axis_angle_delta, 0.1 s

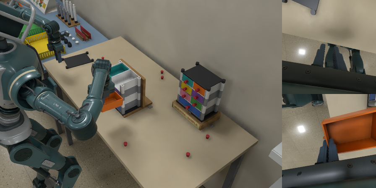R 289 -324 194, -14 -1 -99, 99 -2 -14, 2. L 324 216 137, 0 0 -100, -1 -100 0, 20. Base. Camera -140 -1168 1088, 46 59 -66, 80 -61 2

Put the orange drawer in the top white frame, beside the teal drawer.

right position: 0.6 5.2 2.4; rotation: 0.32 0.95 0.00 1.6; gripper: 0.0
left position: 0.0 0.0 0.0
base: 0.0 0.0 0.0
